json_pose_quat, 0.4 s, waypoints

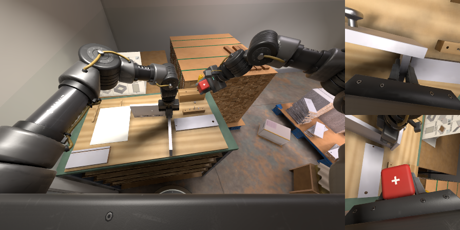R 607 -147 1124, 33 47 -82, 72 44 54, 42. L 556 20 954, 1 0 -100, 6 -100 0, 15. Base. Head 0 52. Camera 126 0 1514, 61 0 -79, 0 -100 0
{"right": {"position": [0.607, -0.147, 1.124], "rotation": [0.039, 0.439, 0.847, 0.299], "gripper": 0.042}, "left": {"position": [0.556, 0.020, 0.954], "rotation": [0.000, -1.000, -0.028, -0.004], "gripper": 0.015}, "base": [0.000, 0.000, 0.000], "head": [0.000, 0.909]}

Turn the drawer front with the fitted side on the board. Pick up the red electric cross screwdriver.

{"right": {"position": [0.581, -0.159, 1.092], "rotation": [0.058, 0.142, 0.936, 0.316], "gripper": 0.032}, "left": {"position": [0.556, 0.021, 0.955], "rotation": [0.000, -1.000, -0.028, 0.002], "gripper": 0.000}, "base": [0.000, 0.000, -0.001]}
